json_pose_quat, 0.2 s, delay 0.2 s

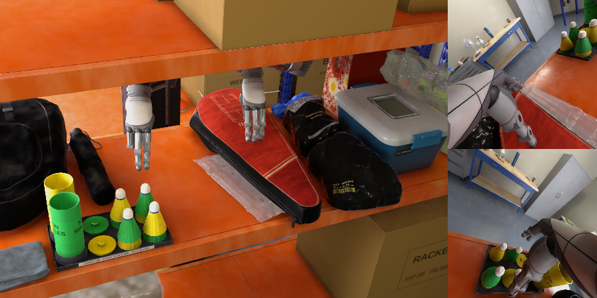R 717 -422 228, 6 -3 -100, 86 -50 7, 104, tips 9 -10 133, 26 112 135, 7 113 135, -10 43 71. L 679 -63 187, 0 0 -100, -92 40 0, 104, tips 9 10 133, 25 -112 135, 6 -113 135, -11 -113 131. Base. Camera 1847 -939 1064, -69 47 -55, 53 84 5
{"right": {"position": [0.717, -0.422, 0.228], "rotation": [0.029, 0.866, 0.500, 0.016], "gripper": 0.104, "thumb": [0.009, -0.010, 0.133], "index": [0.026, 0.112, 0.135], "middle": [0.007, 0.113, 0.135], "ring": [-0.010, 0.043, 0.071]}, "left": {"position": [0.679, -0.063, 0.187], "rotation": [0.001, 0.547, -0.837, 0.000], "gripper": 0.104, "thumb": [0.009, 0.010, 0.133], "index": [0.025, -0.112, 0.135], "middle": [0.006, -0.113, 0.135], "ring": [-0.011, -0.113, 0.131]}, "base": [0.000, 0.000, 0.000]}

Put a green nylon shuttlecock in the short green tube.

{"right": {"position": [0.716, -0.423, 0.193], "gripper": 0.093, "thumb": [0.010, -0.002, 0.134], "index": [0.026, 0.106, 0.136], "middle": [0.007, 0.106, 0.135]}, "left": {"position": [0.679, -0.064, 0.187]}}
